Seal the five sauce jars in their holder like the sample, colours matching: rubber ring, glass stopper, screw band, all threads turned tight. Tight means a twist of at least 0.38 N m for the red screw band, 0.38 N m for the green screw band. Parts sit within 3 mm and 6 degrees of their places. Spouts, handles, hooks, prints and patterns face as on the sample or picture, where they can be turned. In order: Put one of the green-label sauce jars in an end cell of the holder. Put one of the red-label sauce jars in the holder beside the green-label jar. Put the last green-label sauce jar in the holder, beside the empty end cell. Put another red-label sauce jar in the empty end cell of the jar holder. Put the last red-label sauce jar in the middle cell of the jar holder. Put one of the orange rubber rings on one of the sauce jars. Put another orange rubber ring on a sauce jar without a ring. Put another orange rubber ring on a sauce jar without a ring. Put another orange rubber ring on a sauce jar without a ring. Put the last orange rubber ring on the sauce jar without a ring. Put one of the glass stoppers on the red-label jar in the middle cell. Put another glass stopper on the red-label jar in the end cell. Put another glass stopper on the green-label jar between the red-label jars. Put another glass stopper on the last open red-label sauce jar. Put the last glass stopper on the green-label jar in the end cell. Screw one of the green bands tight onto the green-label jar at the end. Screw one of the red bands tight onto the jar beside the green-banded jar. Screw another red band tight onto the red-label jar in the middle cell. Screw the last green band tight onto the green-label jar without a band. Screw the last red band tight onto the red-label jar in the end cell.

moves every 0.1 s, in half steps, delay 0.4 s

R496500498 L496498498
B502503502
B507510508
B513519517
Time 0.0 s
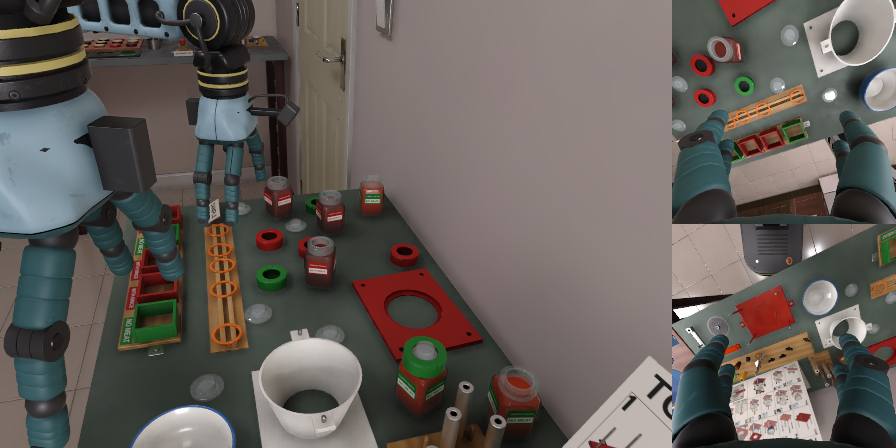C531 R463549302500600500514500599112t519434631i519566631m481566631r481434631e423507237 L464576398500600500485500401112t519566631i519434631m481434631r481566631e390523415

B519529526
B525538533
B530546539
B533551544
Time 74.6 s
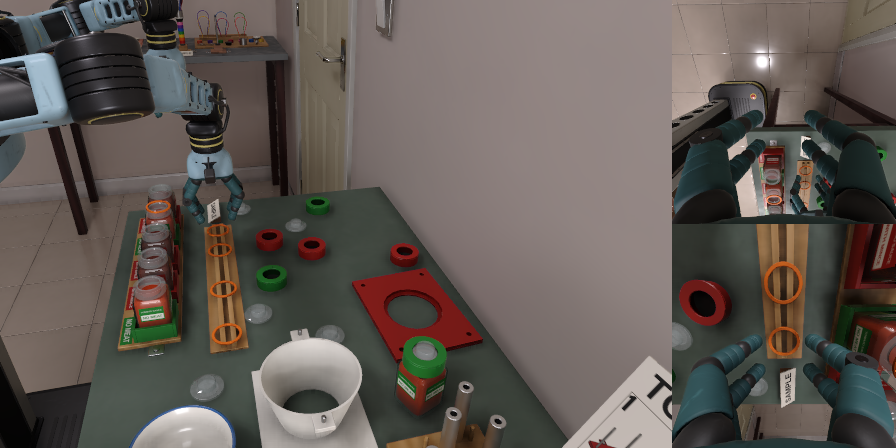C531 R440621464500600500403500476043t519470631i519530631m481530631r481470631e431538392 L406587524500600500597500522042t519529631i519470631m481471631r481529631e344547565

hold
hold
hold
hold
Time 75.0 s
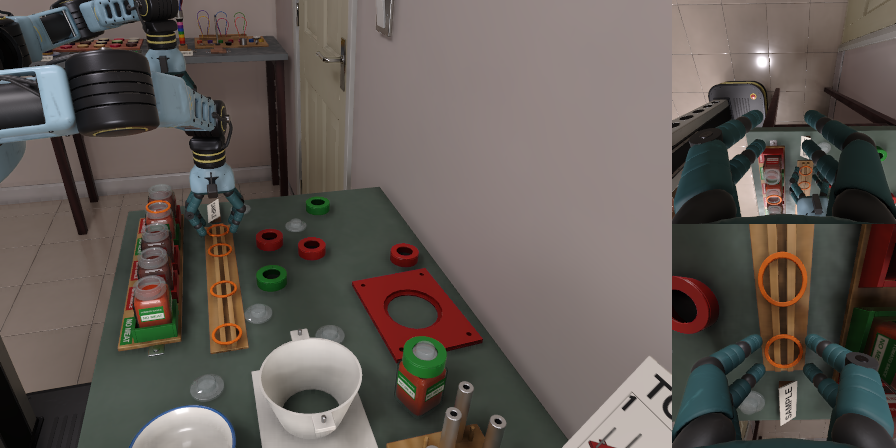C531 R440629464500600500403499476043t519470631i519530631m481530631r481470631e431544394 L406587524500600500597500522042t519529631i519470631m481471631r481529631e344547565

Rt500509500i500493500m500493500r500507500
hold
Ri500493500r500507500
Ri500496500m500496500
Rm500497500
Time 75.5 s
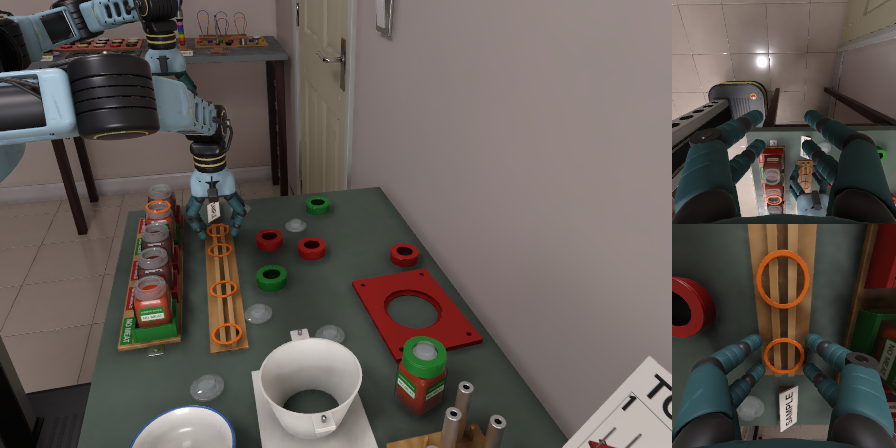C531 R440630464500600500403500476040t519472631i519529631m481529631r481471631e432544394 L406587524500600500597500522042t519529631i519470631m481471631r481529631e344547565

hold
hold
hold
hold
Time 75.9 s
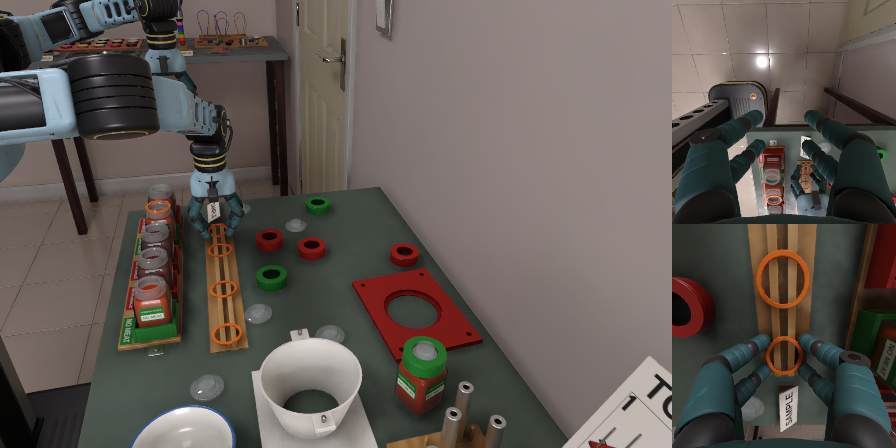C531 R440630464500600500403500476027t519479631i519522631m481522631r481478631e432544394 L406587524500600500597500522042t519529631i519470631m481471631r481529631e344547565

R498480499
R496456498503500499500e498472495
R489420499
R479392503
R455382509
R434388516e487442505
R407412525e484448519
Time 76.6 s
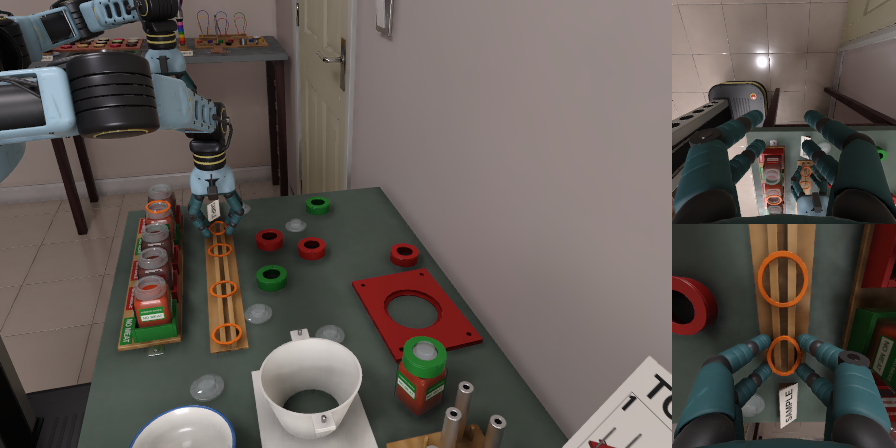C531 R440627464500600500403500476027t519479631i519522631m481521631r481478631e431541393 L407587524500600500597500522042t519529631i519470631m481471631r481529631e344547565

R389440530e481456533
R384468532
R390486528499498502500
R414502520
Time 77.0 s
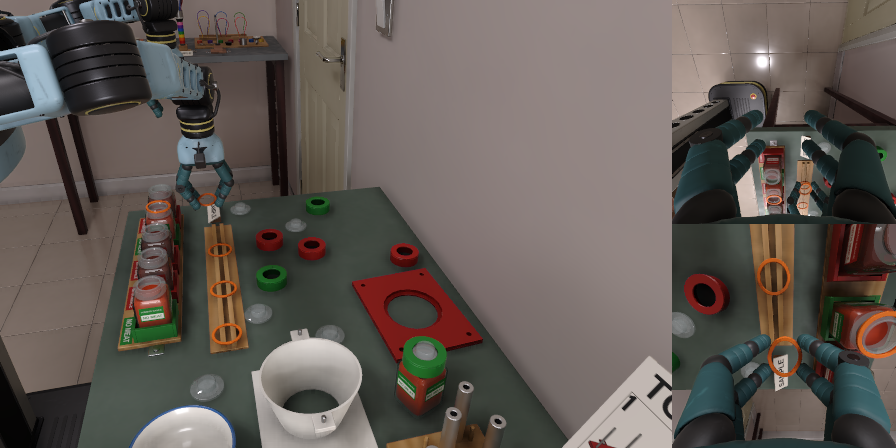C531 R433610466501600501403501476026t519479631i519522631m481521631r481478631e430531392 L406587524500600500597500522042t519529631i519470631m481471631r481529631e344547565

R440512513
R466512505
R481508502
hold
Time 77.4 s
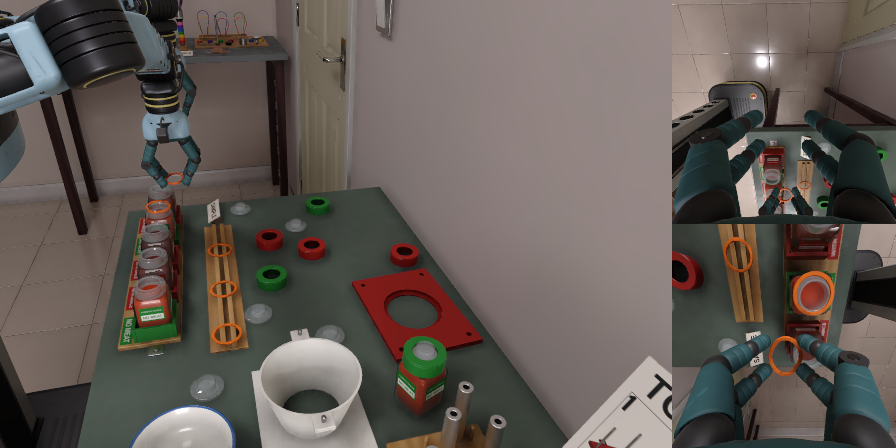C531 R416604471500600500403501476026t519479631i519522631m481521631r481478631e427528399 L406587524500600500597500522042t519529631i519470631m481471631r481529631e344547565

hold
hold
R499500497
hold
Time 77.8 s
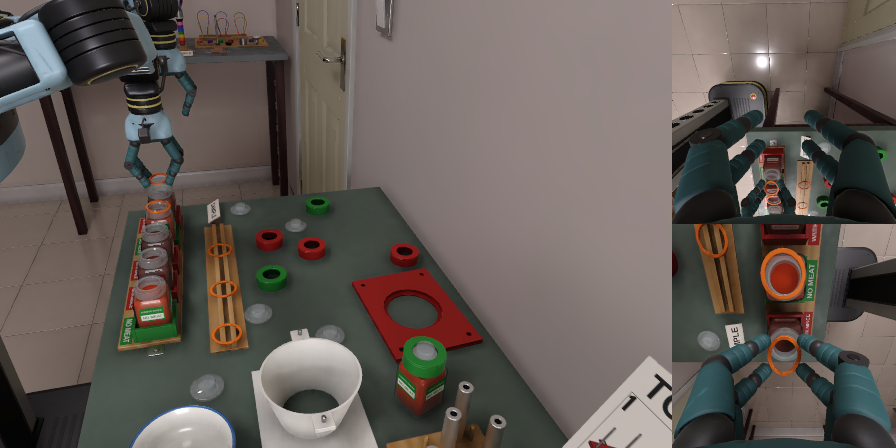C531 R411606472500600500403500475026t519479631i519522631m481521631r481478631e427528401 L406587524500600500597500522042t519529631i519470631m481471631r481529631e344547565

hold
R501500498
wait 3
R499502497
R499508497499500497500
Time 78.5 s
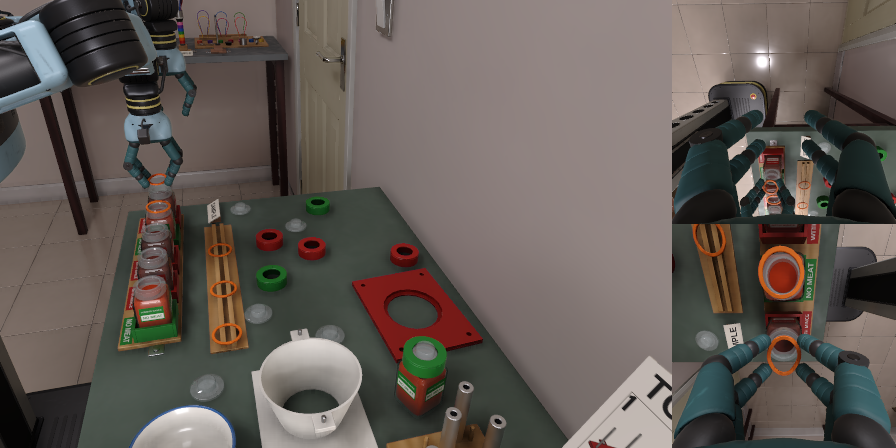C531 R411606472500600500403500475026t519479631i519522631m481521631r481478631e427528401 L406587524500600500597500522042t519529631i519470631m481471631r481529631e344547565

R499514497
R499518497
R498518499500500500500
R498516499
hold
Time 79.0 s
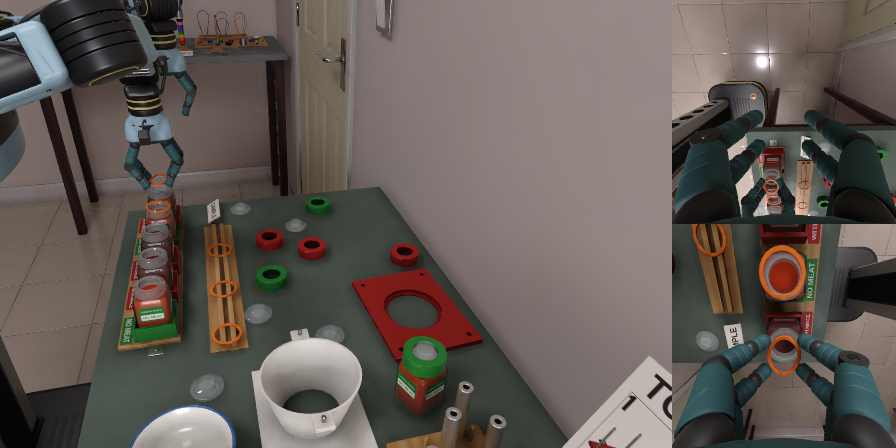C531 R411607472500600500403500475026t519479631i519522631m481521631r481478631e427529401 L406587524500600500597500522042t519529631i519470631m481471631r481529631e344547565

hold
hold
hold
hold
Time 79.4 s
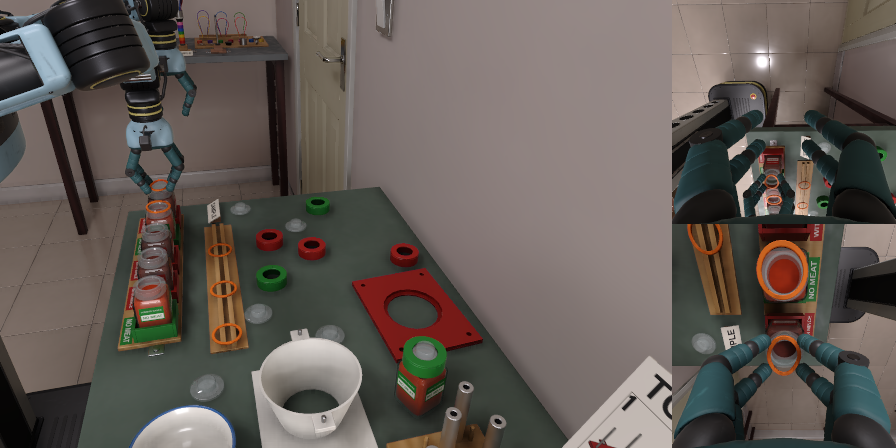C531 R411610473500600500403500475026t519479631i519522631m481521631r481478631e427530402 L406587524500600500597500522042t519529631i519470631m481471631r481529631e344547565

hold
R499498497t500492500i500507500m500508500r500493500
R500494496
R504482493e499488493
R512468486e500482482
R537464467e505482458
R565470445e511488434
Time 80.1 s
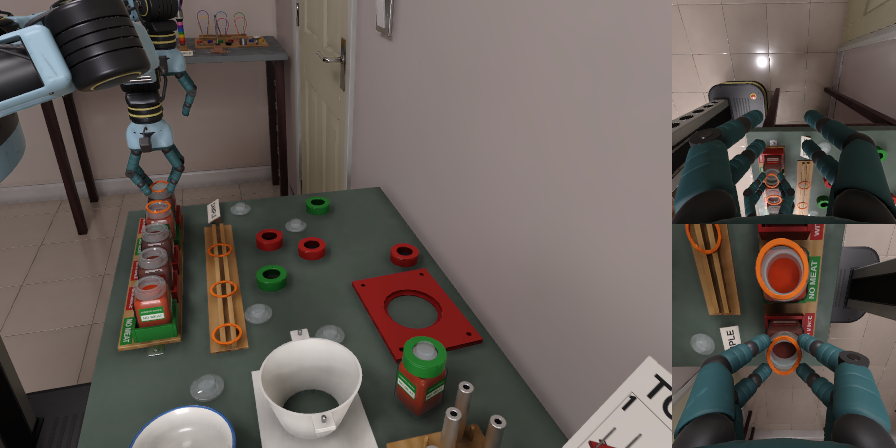C531 R411610473500600500403500475033t519475631i519524631m481524631r481475632e427530402 L406587524500600500597500522042t519529631i519470631m481471631r481529631e344547565

R585480428e514496418
R596490420e513504415
R599500417e511510416
R599510417e508516421
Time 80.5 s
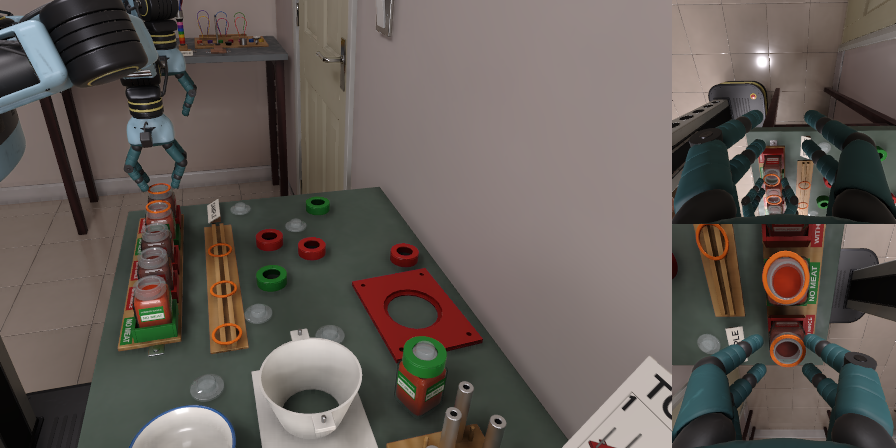C531 R414606470501600500403501475041t519471631i519528631m481529631r481471632e428527396 L406587524500600500597500522042t519529631i519470631m481471631r481529631e344547565

R595528422e506522429
R588546426e506530443
R570564441e507536459
R549572455e508538479
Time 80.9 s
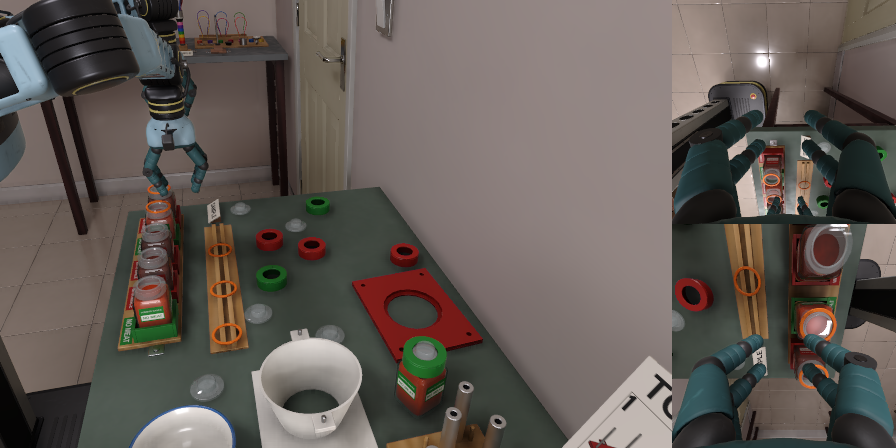C531 R429604458500600500403500475041t519471631i519528631m481529631r481471632e429528383 L407587524500600500597500522042t519529631i519470631m481471631r481529631e344547565

R529566474e507532495
R513554487
R504534493500502500500
hold
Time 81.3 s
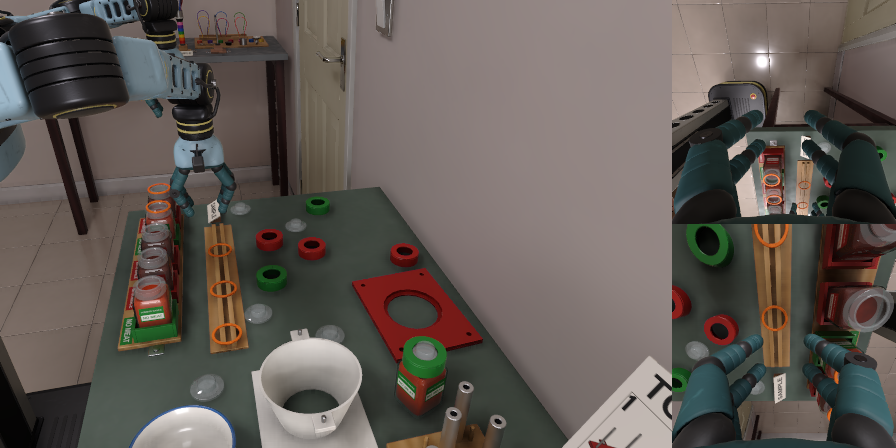C531 R442611448500600500403500475041t519471631i519528631m481529631r481471632e430533375 L406587524500600500597500522042t519529631i519470631m481471631r481529631e344547565

hold
hold
hold
hold
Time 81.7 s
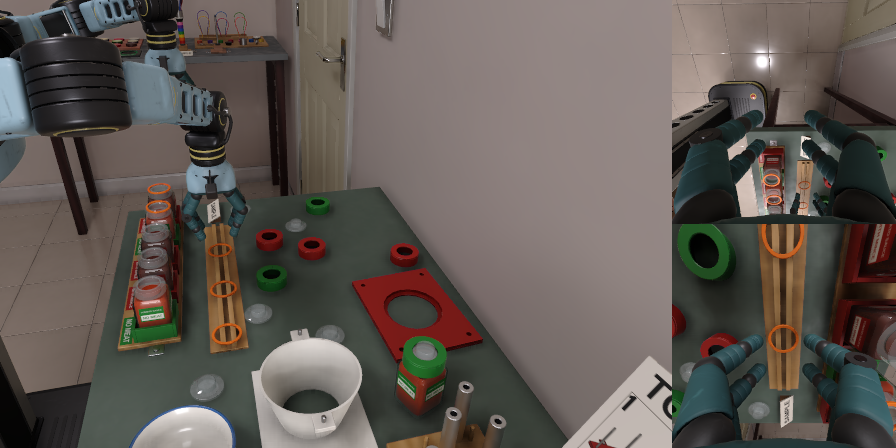C531 R444619446500600500403500475041t519471631i519528631m481529631r481471632e431536375 L406587524500600500597500522042t519529631i519470631m481471631r481529631e344547565

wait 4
R498516499
R498534499
R498548499
R498552499
R498542499
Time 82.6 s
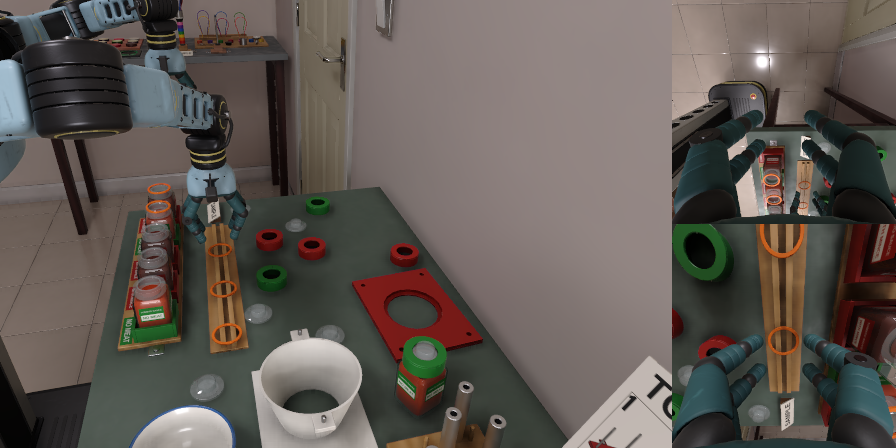C531 R444620446500600500403500476041t519471631i519528631m481529631r481471632e431537375 L406587524500600500597500522042t519529631i519470631m481471631r481529631e344547565

R498530499
hold
hold
hold
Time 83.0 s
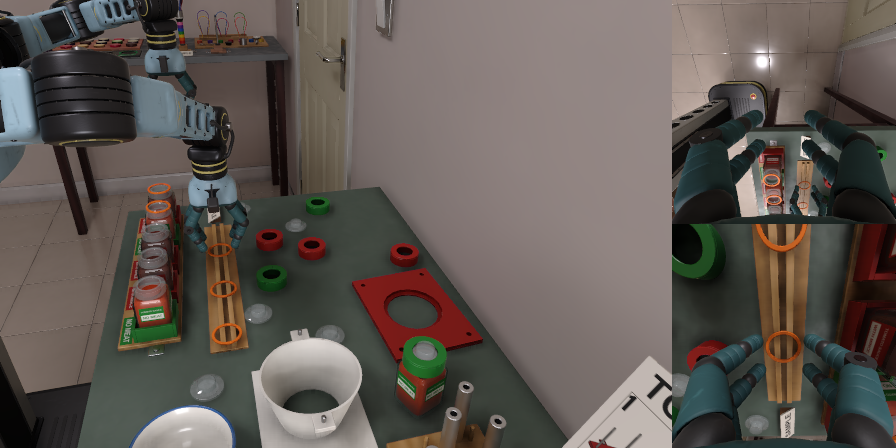C531 R444627446500600500403500476041t519471631i519528631m481529631r481471632e432541377 L406587524500600500597500522042t519529631i519470631m481471631r481529631e344547565

R499500497
hold
hold
Rt500508500i500493500m500494500r500507500
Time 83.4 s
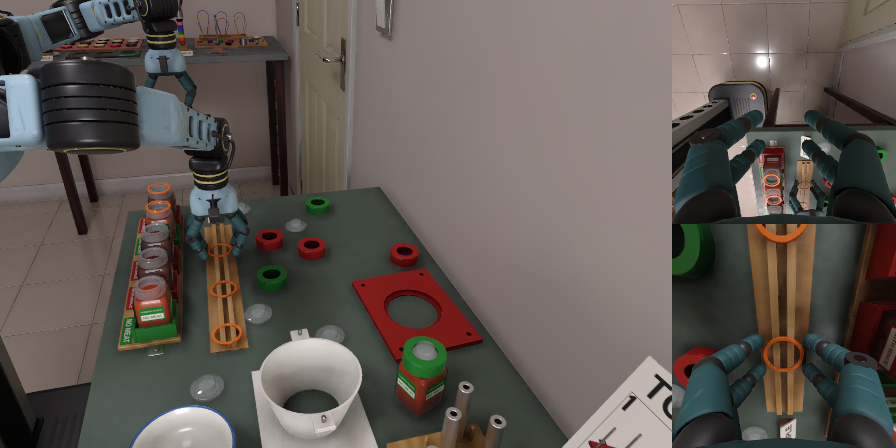C531 R444630446500600500403500476041t519471631i519528631m481529631r481471632e432542377 L406587524500600500597500522042t519529631i519470631m481471631r481529631e344547565

hold
Rm500493500
Rr500503500
hold
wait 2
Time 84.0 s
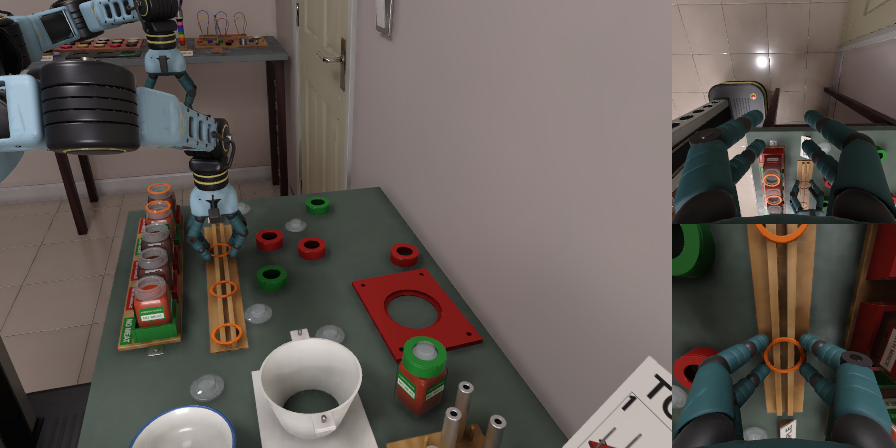C531 R444630446500600500403500476028t519478631i519523631m481524631r481477632e432542377 L406587524500600500597500522042t519529631i519470631m481471631r481529631e344547565

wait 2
R498480499e498486499
R496458498e496474498
R491424496
R485398490
R469386482
R450388471498498499500e478442454
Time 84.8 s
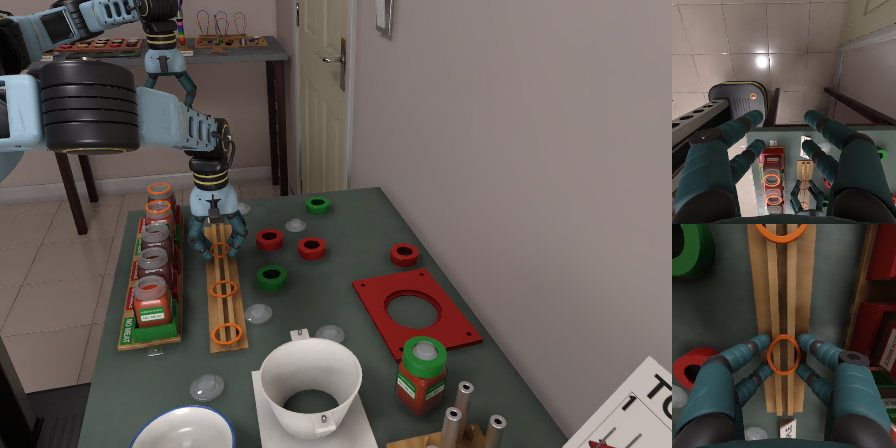C531 R444630446500600500403500476027t519479631i519522631m481521631r481478632e432542377 L406587524500600500597500522042t519529631i519470631m481471631r481529631e344547565

R427410459e476446445
R407436449e475456443
R401464447e478472446
R405484448e481484453
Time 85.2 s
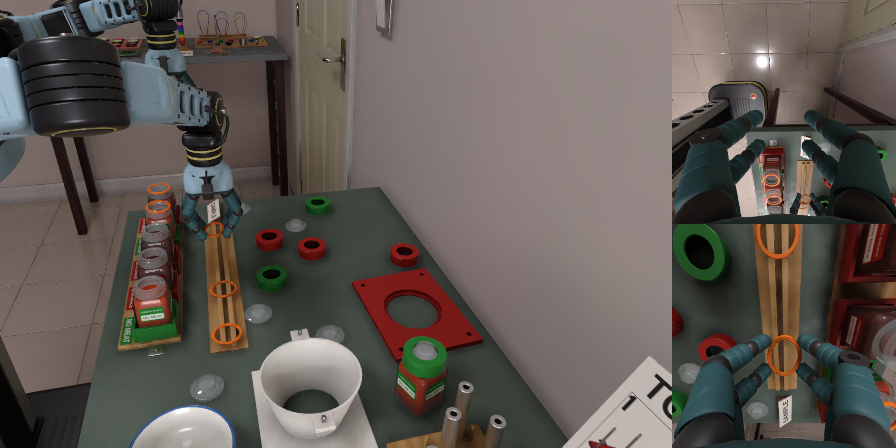C531 R442614444500600500403500476027t519479631i519522631m481521631r481478632e430533372 L406587524500600500597500522042t519529631i519470631m481471631r481529631e344547565

R425502458e488494465
R448512470e494500481
R470512483
R485508490
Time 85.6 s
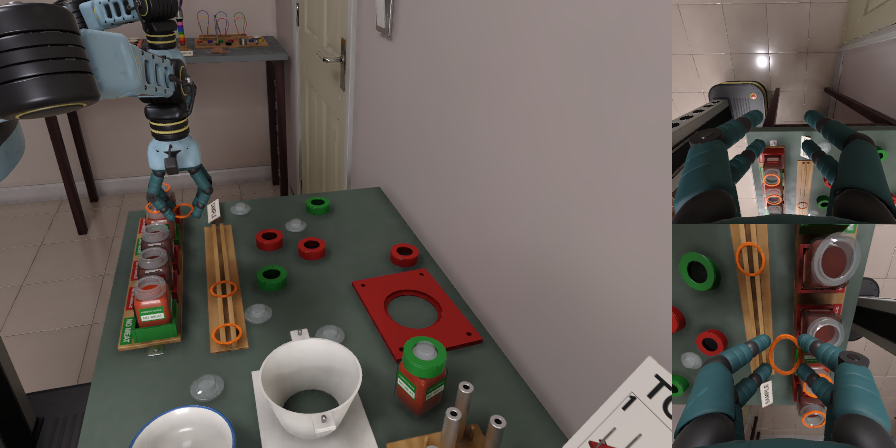C531 R429604438501600500403501475027t519479631i519522631m481521631r481478632e426527363 L406587524500600500597500522042t519529631i519470631m481471631r481529631e344547565

hold
hold
R496500498502500501500
hold
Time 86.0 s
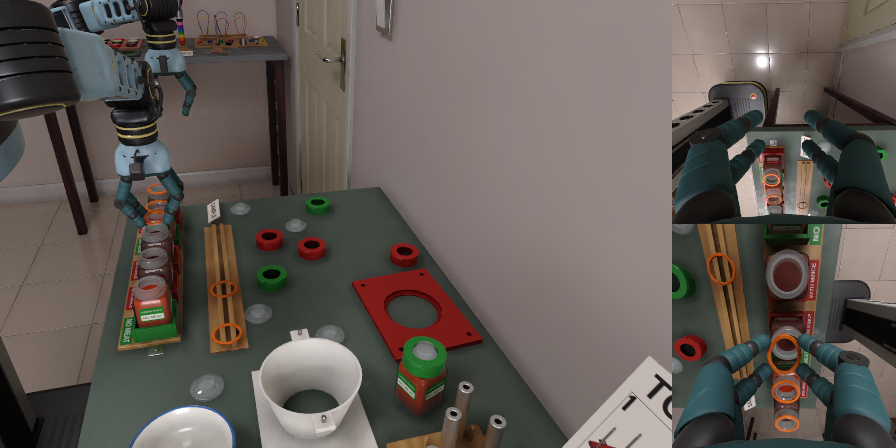C531 R421606433501600500403501475027t519479631i519522631m481521631r481478632e425527361 L406587524500600500597500522042t519529631i519470631m481471631r481529631e344547565

hold
R500504500
R500508500
R500514500
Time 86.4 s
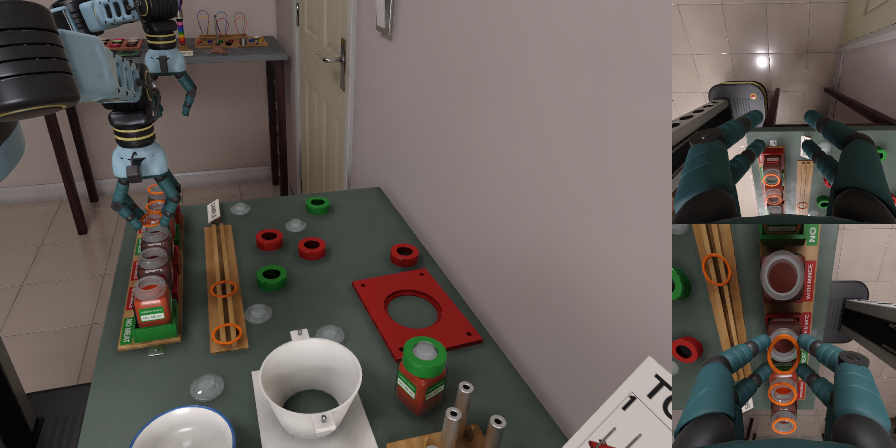C531 R420606433500600500403500475027t519479631i519522631m481521631r481478632e425527361 L406587524500600500597500522042t519529631i519470631m481471631r481529631e344547565

R498518499
R498518499
R499516497
R499510497
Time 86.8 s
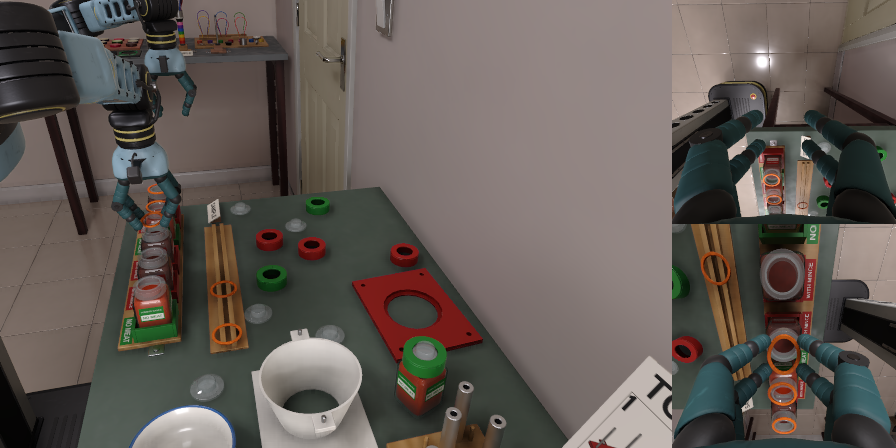C531 R420607433500600500403500475027t519479631i519522631m481521631r481478632e425527361 L406587524500600500597500522042t519529631i519470631m481471631r481529631e344547565

hold
hold
hold
R498498499t500494500i500505500m500505500r500495500
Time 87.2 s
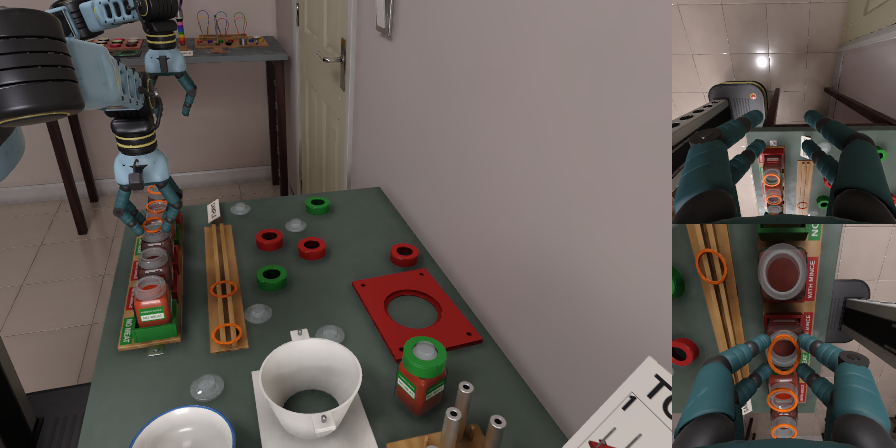C531 R420609433500600500403500475027t519479631i519522631m481521631r481478632e426528361 L406587524500600500597500522042t519529631i519470631m481471631r481529631e344547565

R499494497t500492500i500507500m500508500r500493500
R504480496m500507500
R517468488
R547466472
R579472454
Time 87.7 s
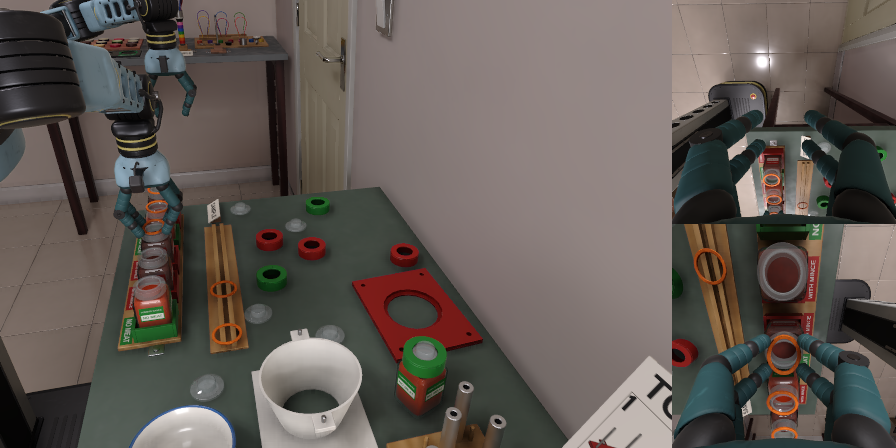C531 R420610433500600500403500475032t519476631i519524631m481523631r481476632e426529361 L406587524500600500597500522042t519529631i519470631m481471631r481529631e344547565

R604484440e479510447
R613498434
R613520434
R607542437
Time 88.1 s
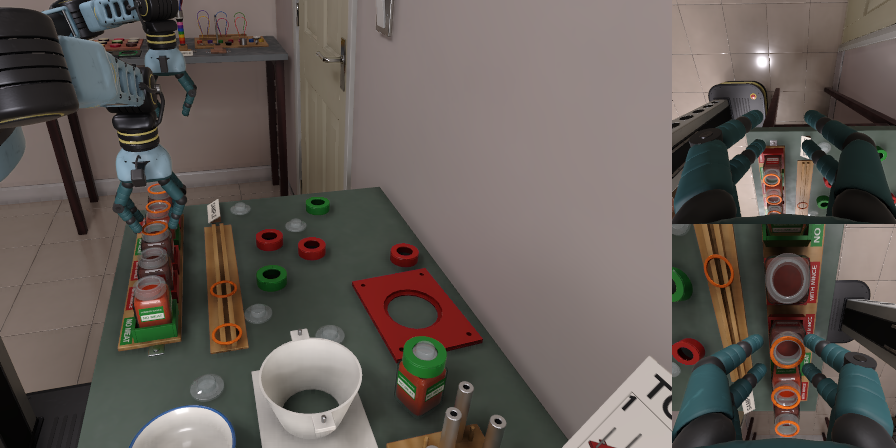C531 R424606431500600500403500475041t519471631i519528631m481529631r481472632e424528356 L406587524500600500597500522042t519529631i519470631m481471631r481529631e344547565

R586564449
R563576462
R536572478
R517558488e509516509
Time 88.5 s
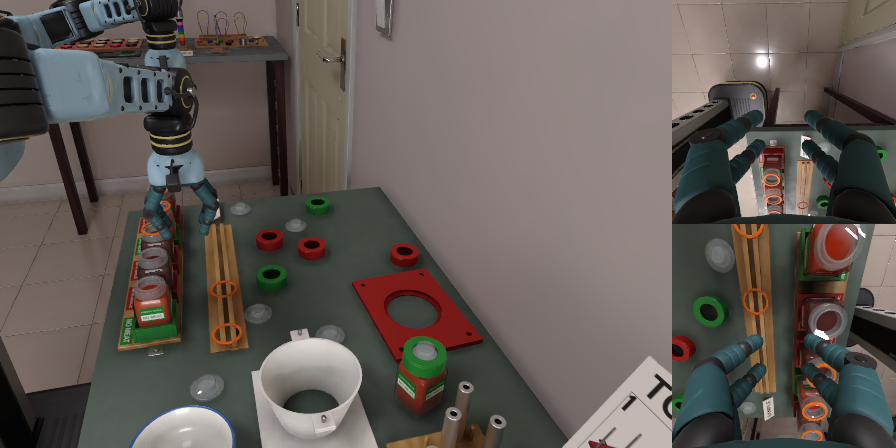C531 R441606422499600501403500475042t519471631i519529631m481529631r481471632e422532350 L406587524500600500597500522042t519529631i519470631m481471631r481529631e344547565

R505538494e508512511
Re504502506
hold
R498502499
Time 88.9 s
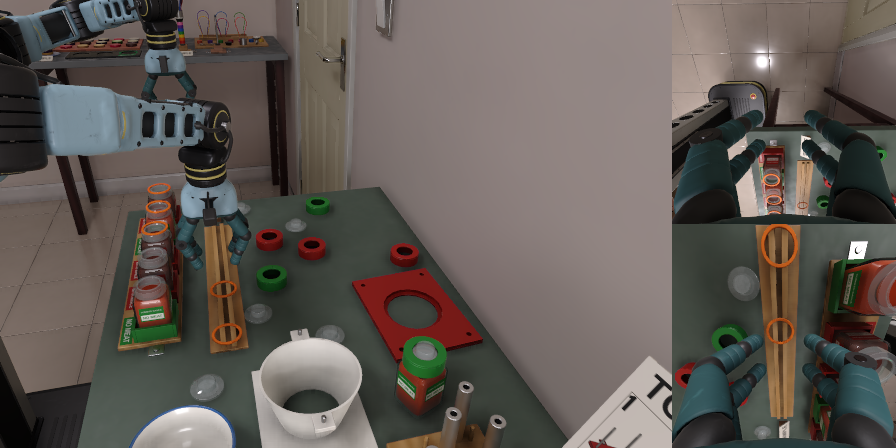C531 R451617416499600500403499475042t519471631i519529631m481529631r481471632e423537349 L407587524500600500597500522042t519529631i519470631m481471631r481529631e344547565

hold
hold
R498516499
R500534500
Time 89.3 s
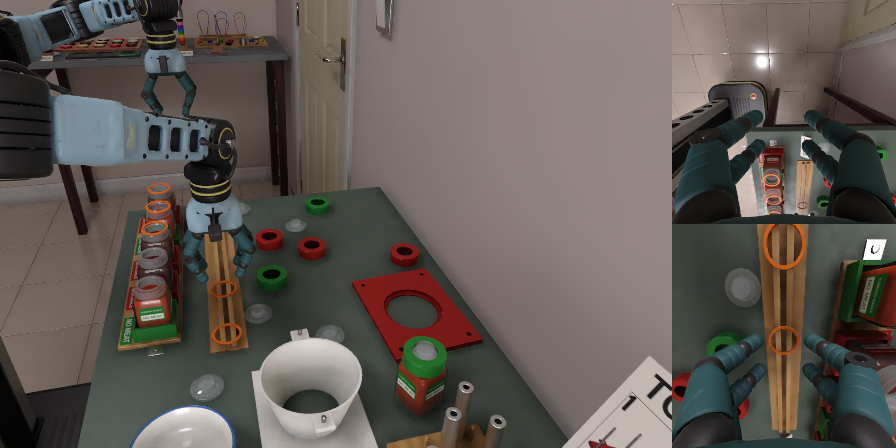C531 R452620416500600500403500475042t519471631i519529631m481529631r481471632e423537350 L406587524500600500597500522042t519529631i519470631m481471631r481529631e344547565

R498550499
R497552501
R498542499
R498528499
R498516499
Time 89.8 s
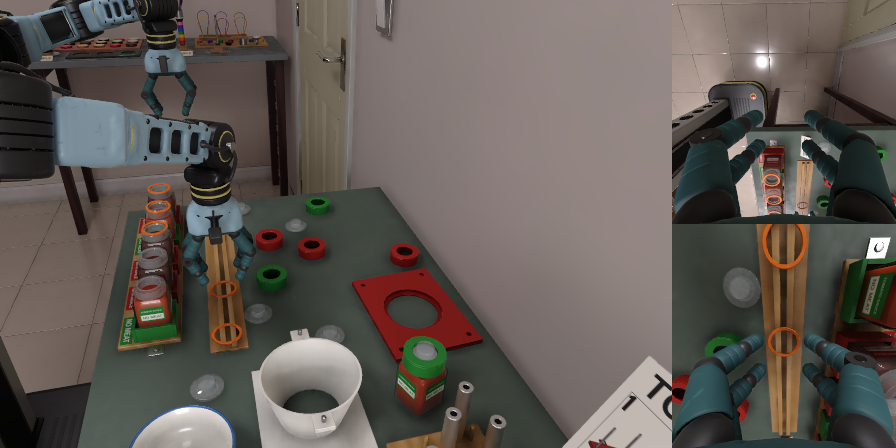C531 R452623416500600500403500475042t519471631i519529631m481529631r481471632e424539351 L406587524500600500597500522042t519529631i519470631m481471631r481529631e344547565

hold
hold
hold
hold
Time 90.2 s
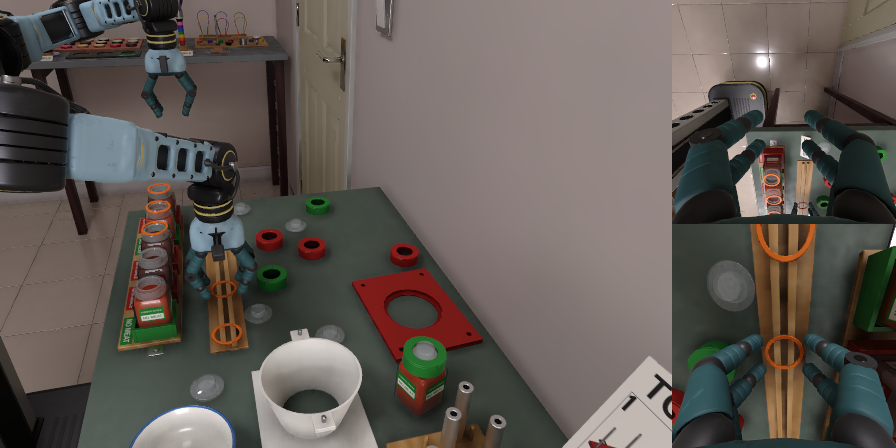C531 R452629416500600500403500475042t519471631i519529631m481529631r481471632e425541352 L407587524500600500597500522042t519529631i519470631m481471631r481529631e344547565

Rt500508500i500493500m500493500r500507500
hold
Rm500493500
hold
hold
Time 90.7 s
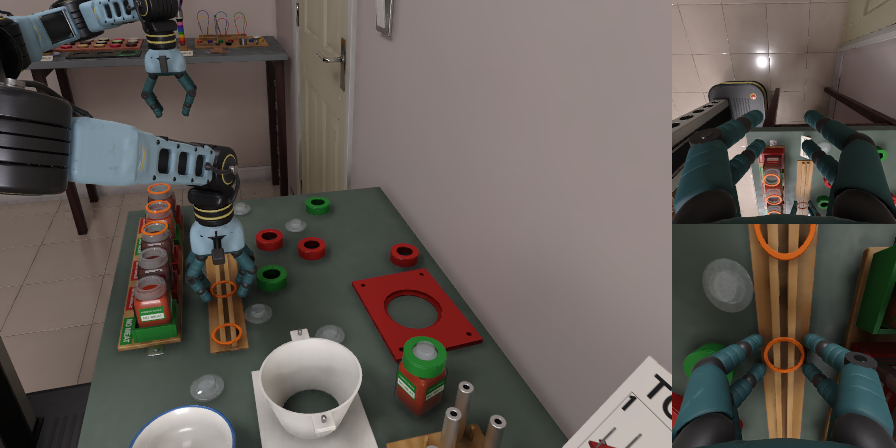C531 R452630416500600500403500475039t519473631i519527631m481528631r481473632e425541352 L406587524500600500597500522042t519529631i519470631m481471631r481529631e344547565

Ri500499500
hold
hold
hold
R498480499
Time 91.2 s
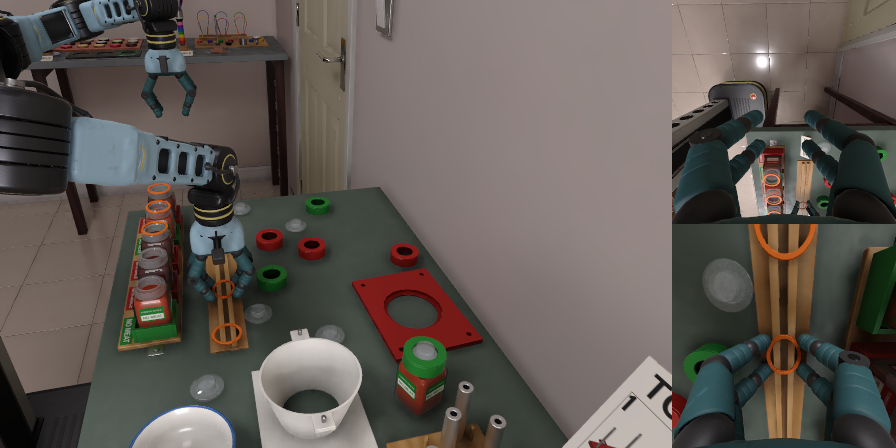C531 R452630416500600500403500475027t519479631i519521631m481521631r481478632e425541352 L406587524500600500597500522042t519529631i519470631m481471631r481529631e344547565

R496458498
R492424498
R483400498500502500500e481458479
R466386497e475452474
R445390493
R418410490
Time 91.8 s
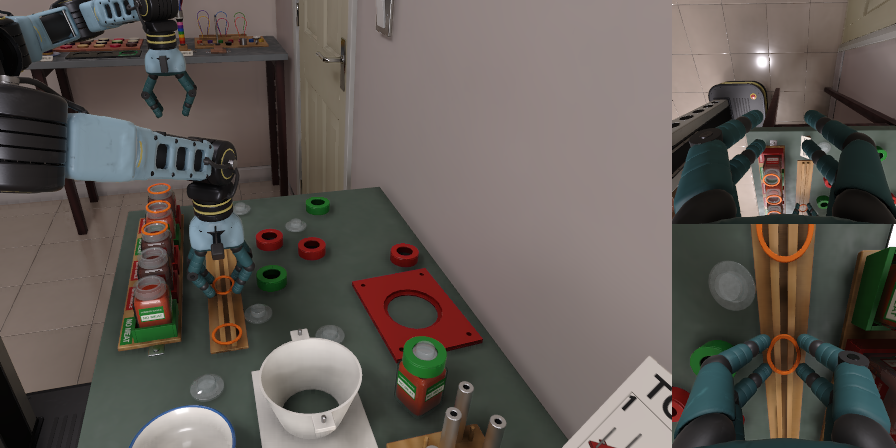C531 R452625416500600500403500475027t519479631i519521631m481521631r481478632e424540351 L407587524500600500597500522042t519529631i519470631m481471631r481529631e344547565

R398436490
R390462488
R396484489e477490475
R418502490e487498487
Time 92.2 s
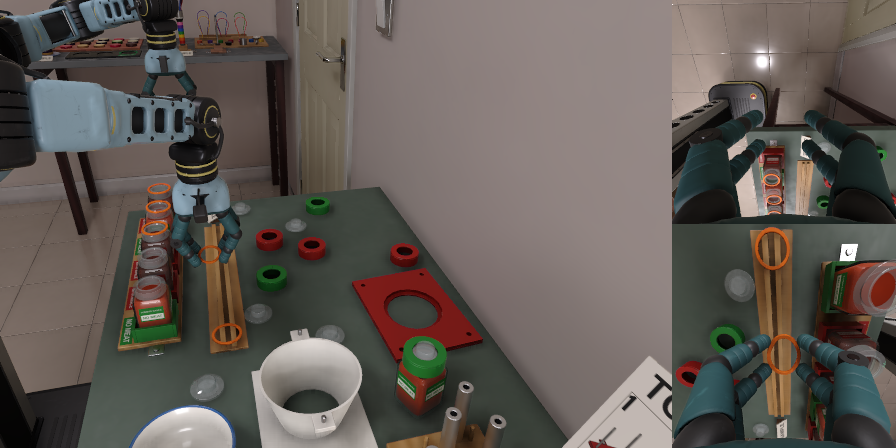C531 R445609415501600501403501476026t519479631i519521631m481521631r481478632e419533346 L406587524500600500597500522042t519529631i519470631m481471631r481529631e344547565

R443512494e494500495
R466512497
hold
hold
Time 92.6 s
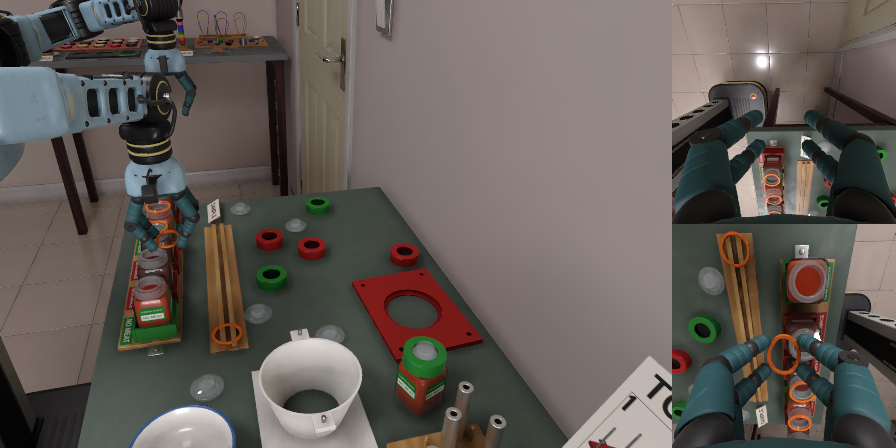C531 R431604414501600500403501476026t519479631i519521631m481521631r481478632e416532341 L406587524500600500597500522042t519529631i519470631m481471631r481529631e344547565

hold
hold
hold
R498504499
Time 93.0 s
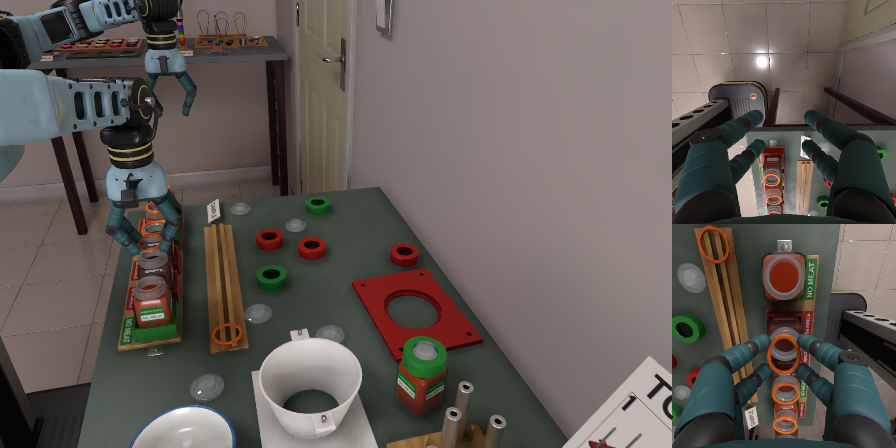C531 R426606414500600500403500476026t519479631i519521631m481521631r481478632e415532340 L407587524500600500597500522042t519529631i519470631m481471631r481529631e344547565

R498510499
R496516498
R496520498
R498520499
R498516499
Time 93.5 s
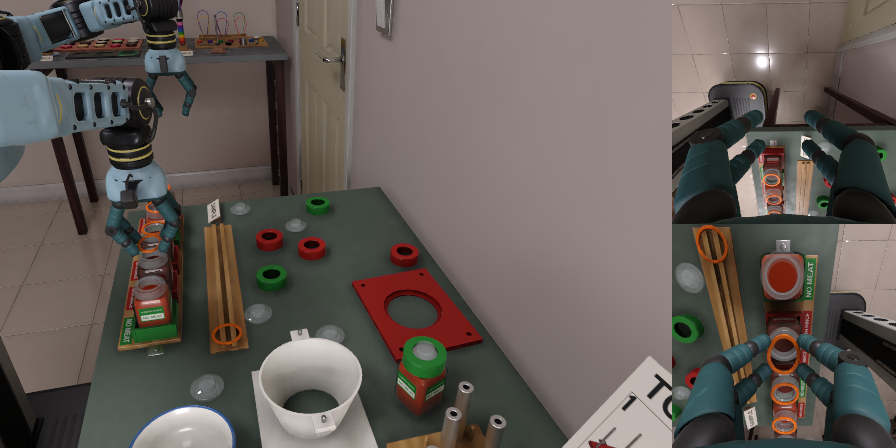C531 R425606414500600500403500476026t519479631i519521631m481521631r481478632e415532340 L406587524500600500597500522042t519529631i519470631m481471631r481529631e344547565

hold
R499504497498500499500
hold
hold
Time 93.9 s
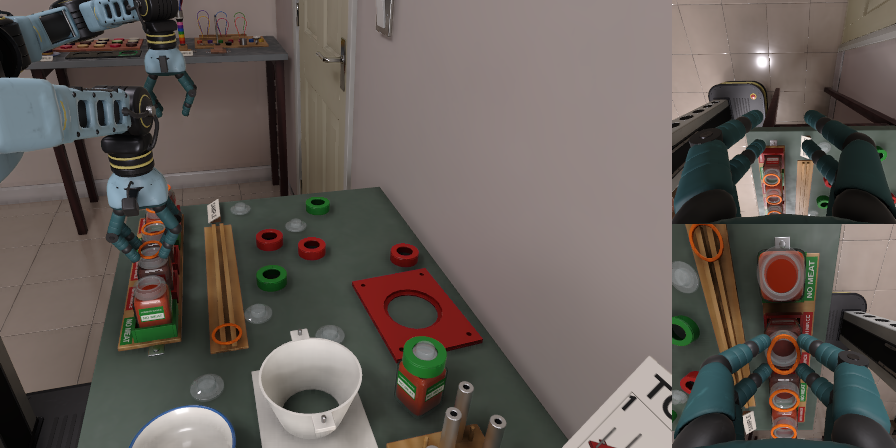C531 R425609414500600500403500476026t519479631i519521631m481521631r481478632e416533341 L406587524500600500597500522042t519529631i519470631m481471631r481529631e344547565

R498500499500500500500
hold
Rt500495500i500505500m500506500r500495500
R498498499t500492500i500508500m500508500r500493500
